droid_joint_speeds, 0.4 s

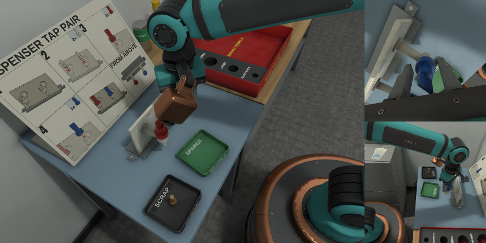R joints -8 -7 118 0 69 -126, 555 70 105, 0 0 -100, -72 -69 0, 44. Camera 307 434 577, 36 -51 -78, -87 -49 -8

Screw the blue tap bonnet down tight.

[0.00, 0.00, 0.00, 0.00, 0.00, 0.13, 0.99]
